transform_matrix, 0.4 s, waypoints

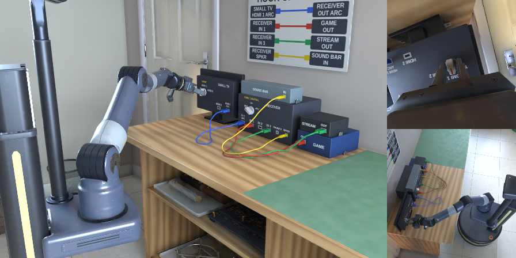R 653 532 135, 89 19 -42, -20 98 1, 26. Base. Camera -114 -1179 478, 38 89 -27, 92 -40 -1
matrix: -0.415 -0.199 0.888 0.653 -0.073 0.980 0.186 0.532 -0.907 0.012 -0.421 0.135; gripper: 0.026
base: 0.000 0.000 0.000

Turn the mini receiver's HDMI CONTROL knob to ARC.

matrix: -0.412 -0.199 0.889 0.654 -0.074 0.980 0.185 0.532 -0.908 0.011 -0.419 0.136
